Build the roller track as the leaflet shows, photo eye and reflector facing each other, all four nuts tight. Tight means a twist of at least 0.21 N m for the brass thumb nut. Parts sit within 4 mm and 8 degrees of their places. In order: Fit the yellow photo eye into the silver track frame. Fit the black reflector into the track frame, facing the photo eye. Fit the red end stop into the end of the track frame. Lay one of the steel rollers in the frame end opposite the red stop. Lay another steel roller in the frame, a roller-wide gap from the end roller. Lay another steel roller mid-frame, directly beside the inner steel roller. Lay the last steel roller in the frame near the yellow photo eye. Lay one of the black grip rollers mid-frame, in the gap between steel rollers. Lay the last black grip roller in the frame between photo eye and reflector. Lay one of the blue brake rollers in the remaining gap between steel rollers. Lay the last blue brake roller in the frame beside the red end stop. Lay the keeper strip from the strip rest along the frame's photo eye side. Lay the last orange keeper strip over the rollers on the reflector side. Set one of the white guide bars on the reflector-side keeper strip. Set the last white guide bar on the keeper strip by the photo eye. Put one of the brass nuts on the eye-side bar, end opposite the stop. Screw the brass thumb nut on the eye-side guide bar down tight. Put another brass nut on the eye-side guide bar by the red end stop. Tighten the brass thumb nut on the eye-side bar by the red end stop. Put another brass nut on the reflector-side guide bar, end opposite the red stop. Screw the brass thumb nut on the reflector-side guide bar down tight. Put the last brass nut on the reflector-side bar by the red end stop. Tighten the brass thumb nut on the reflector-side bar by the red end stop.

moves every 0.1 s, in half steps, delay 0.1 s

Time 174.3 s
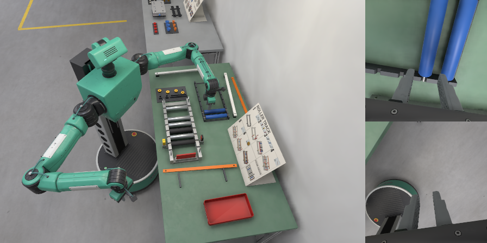C551 R439786360500600500448500415022e348747367 L560812534500600500515500401039e526756620

L563534509499500498500
L557544508
L534548505
L511546505
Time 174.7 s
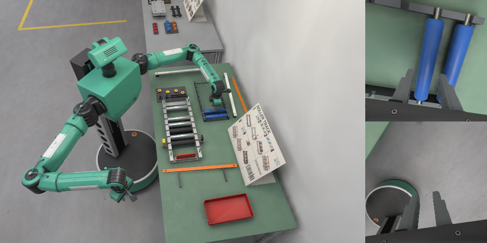C551 R439786360500600500448500415022e348746367 L571819535500600500515500401039e528758617

L501536502
L498522501
hold
L498500501
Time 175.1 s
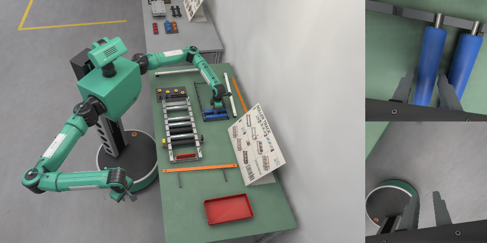C551 R439786360500600500448500415022e348746367 L573827536500600500515500401039e528761617

L498498501500500500461
hold
hold
hold
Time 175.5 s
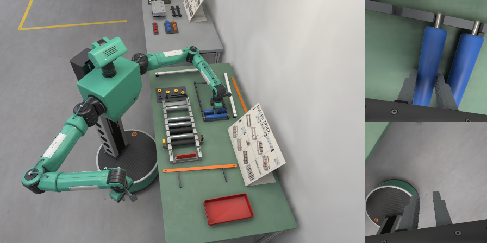C551 R439786360500600500448500415022e348746367 L573827535500600500515500401029e528761617

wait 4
L497498500
hold
hold
L497480500
L496458501
L483432497e501476504
L463422497e499472508
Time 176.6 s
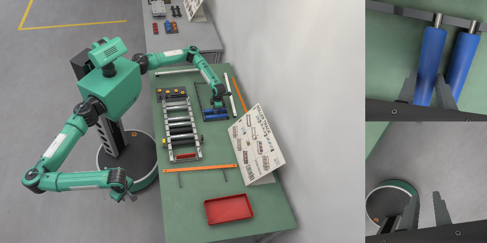C551 R439786360500600500448500415022e348746367 L572823535500600500515500401029e528760617

L435436493e495480514
L414460491e493488515
L400478488e494494512
L397486488e494496512
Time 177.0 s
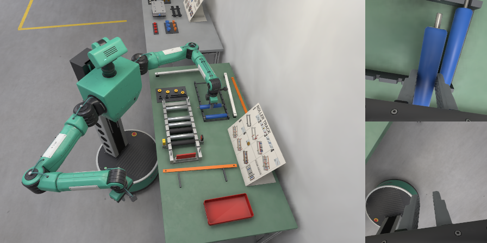C551 R439786360500600500448500415022e348747367 L561811533501600500515500401029e527756620

L397490488
L396490486
L395492487
L395490487
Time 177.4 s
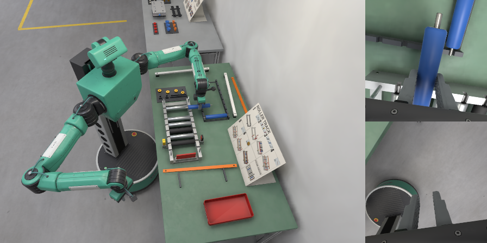C551 R439786360500600500448500415022e348746367 L540809530501600500515500401029e526755622

L396490486
L402490487e514498478
L419492490
L441494493
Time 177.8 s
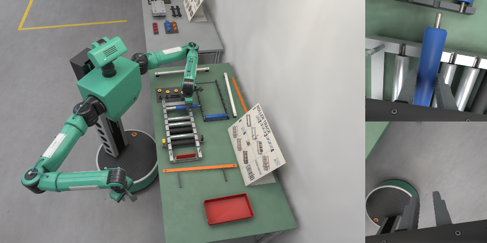C551 R439786360500600500448500415022e348747367 L516807527501600500515500401029e528755618

L468496496
L488498501
hold
hold
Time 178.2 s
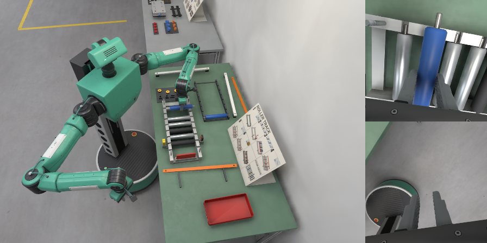C551 R439786360500600500448500415022e348747367 L511806526500600500515500401029e529756617

L484514499
L472532498
L470546500
L480548500
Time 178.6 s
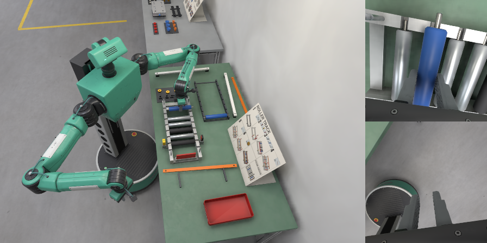C551 R439786360500600500448500415022e348747367 L508810525500600500515500401029e529757615

L488542501
L496530501
L498524501
L498520501
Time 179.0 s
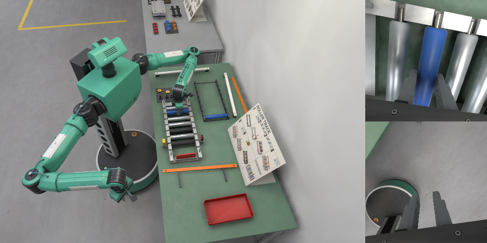C551 R439786360500600500448500415022e348747367 L505819525500600500515500401029e529762615

L498512501
hold
hold
L498500501500500500515
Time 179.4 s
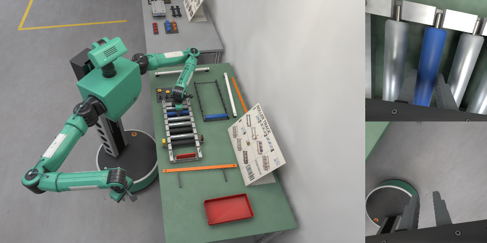C551 R439786360500600500448500415022e348747367 L505822525500600500515500401029e529763615

L498500501500500500510
hold
hold
L500494503
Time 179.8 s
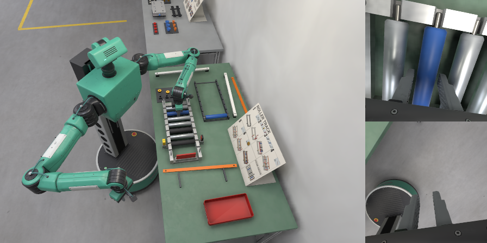C551 R439786360500600500448500415022e348747367 L505822525500600500515500401039e529763614

L500480503
L501462502e504476499
L514446499
L533442498
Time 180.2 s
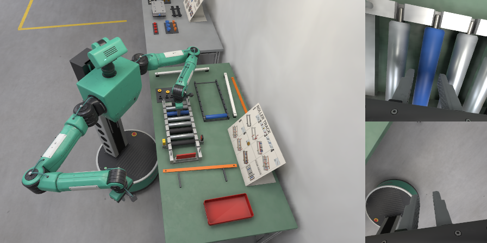C551 R439786360500600500448500415022e348747367 L506815525500600500515500401039e529759615

L564462496
L592486495
L607500494
L609502493
